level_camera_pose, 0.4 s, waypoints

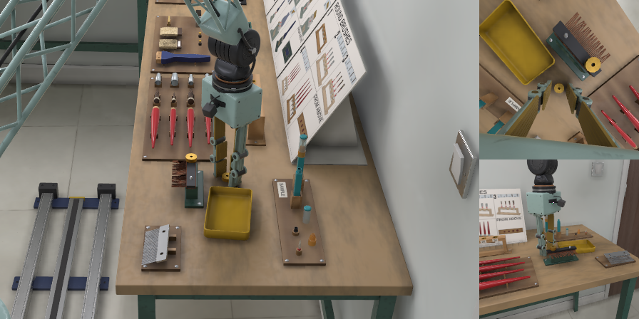R 26 1109 1542, 0 100 0, -66 0 75, 42. Base. Camera 1136, 3 57 82, 100 -5 0
R507777636500600500434500575042 B500500500

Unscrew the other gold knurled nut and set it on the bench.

R507774636500600500435500576042
